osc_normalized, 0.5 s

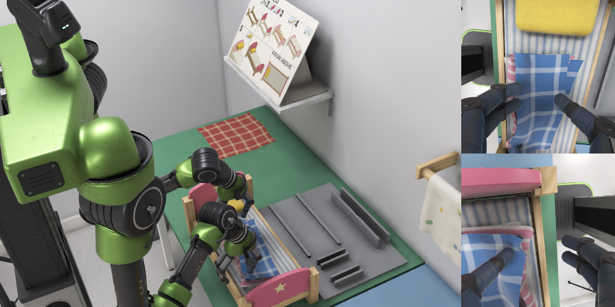R 338 -67 134, -16 -1 -99, -99 -1 16, 60, tips 0 -39 146, 12 38 147, -12 38 146. L 405 98 176, -2 0 -100, 100 1 -2, 40, tips 0 29 146, 12 -28 147, -12 -28 147. Base. Camera 23 -978 1292, 27 75 -61, 91 -40 -8

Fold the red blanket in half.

[-0.081, -0.004, 0.013, 0.000, 0.000, 0.000, 0.05, 0.000, 0.000, 0.000, 0.000, 0.000, 0.000, 0.000, 0.000, 0.000, 0.000, 0.026, 0.013, -0.002, -0.031, 0.003, 0.36, 0.000, 0.000, 0.000, 0.000, 0.000, 0.000, 0.000, 0.000, 0.000, 0.000, 0.000, 0.000]
